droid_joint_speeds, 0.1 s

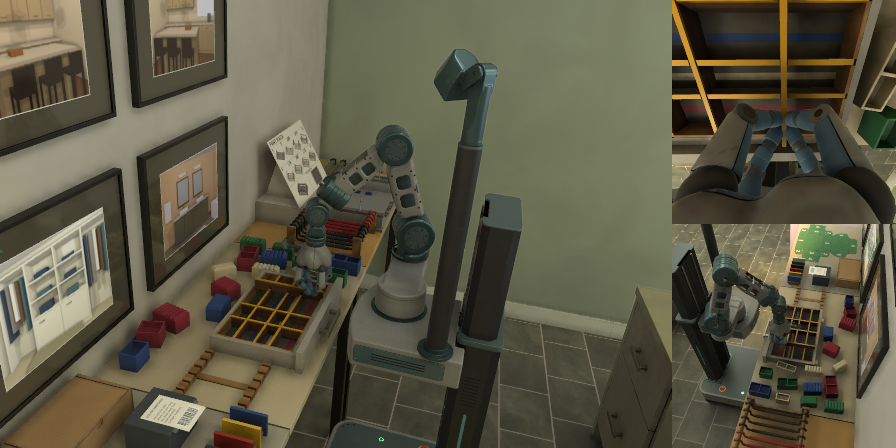R joints 88 -106 11 133 1 36 152, 339 -83 854, 1 -1 -100, -70 -72 0, 7, tips 0 -13 156, 13 0 157, 0 13 156, -13 0 156. Torso joints 562. Base. Camera -83 1344 1749, 22 -88 -41, -96 -28 7

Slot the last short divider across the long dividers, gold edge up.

[-0.02, 0.02, 0.14, 0.03, 0.00, -0.17, 0.00, 1.00, 0.000, 0.000, 0.000, 0.000, 0.000, 0.000, 0.000, 0.000, 0.000, 0.000, 0.000, 0.000, 0.000, 0.000, 0.000, 0.00]
